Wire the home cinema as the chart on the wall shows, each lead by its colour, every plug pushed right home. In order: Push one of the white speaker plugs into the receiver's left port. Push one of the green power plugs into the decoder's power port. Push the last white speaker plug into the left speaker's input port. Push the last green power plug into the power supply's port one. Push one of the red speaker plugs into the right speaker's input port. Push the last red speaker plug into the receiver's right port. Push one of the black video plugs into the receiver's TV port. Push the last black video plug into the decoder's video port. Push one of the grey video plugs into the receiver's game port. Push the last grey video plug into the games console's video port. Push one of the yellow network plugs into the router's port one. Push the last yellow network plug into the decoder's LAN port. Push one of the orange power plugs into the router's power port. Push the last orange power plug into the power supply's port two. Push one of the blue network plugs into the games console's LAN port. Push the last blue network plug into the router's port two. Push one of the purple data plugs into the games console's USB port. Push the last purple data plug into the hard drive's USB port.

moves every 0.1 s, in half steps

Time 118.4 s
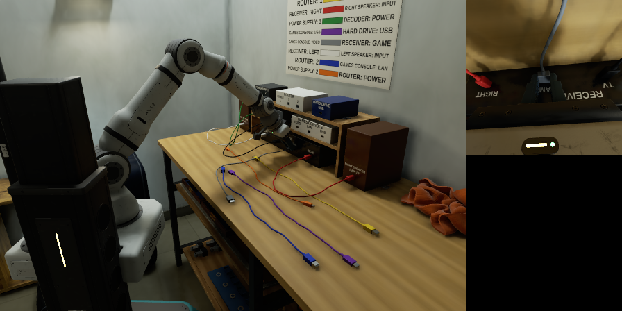C522 R556617559553581525457500590019e462517500

R497500499500500500515
hold
hold
hold
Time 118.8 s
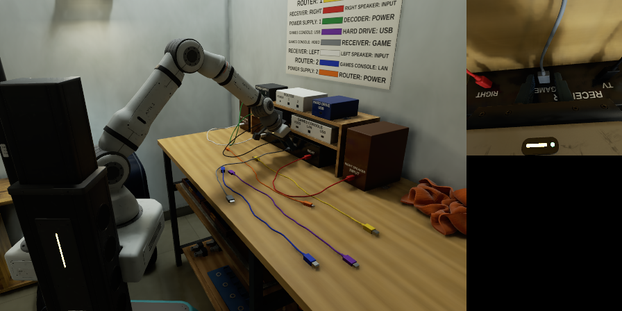C522 R556617559553581525456500590034e461517500

hold
R488480493498502501507
R472460485498504501508
R454444476500516500500
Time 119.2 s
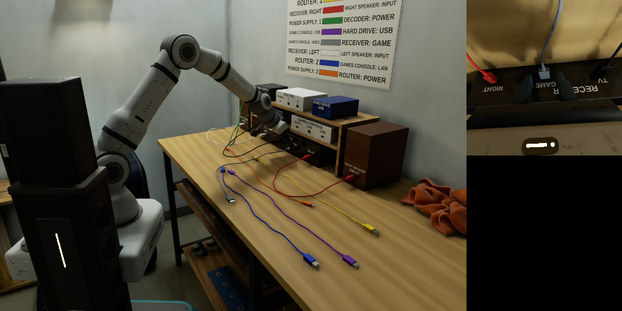C522 R554613558553582524458501591042e459514498

R441444467501528502500
R439452459500536500500
R441464449500540500500
R447482439500540500500
